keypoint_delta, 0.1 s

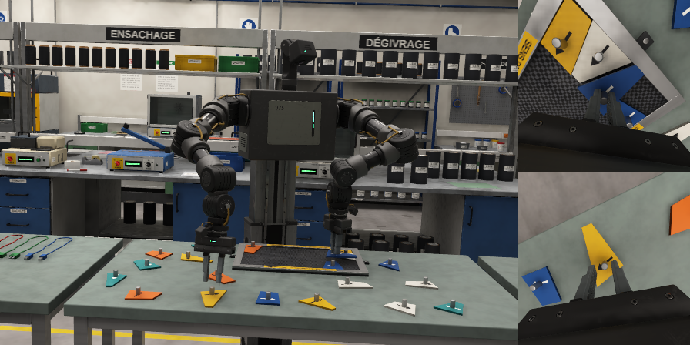R -115 526 1555, -5 98 -20, -97 0 22, 28. L 292 534 1931, 0 100 1, 45 1 -89, 13. Base. Camera 581, 0 14 99, 100 -4 0

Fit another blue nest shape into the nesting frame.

R501502501499499499499499499 L499502501496500509507501487 B500500500
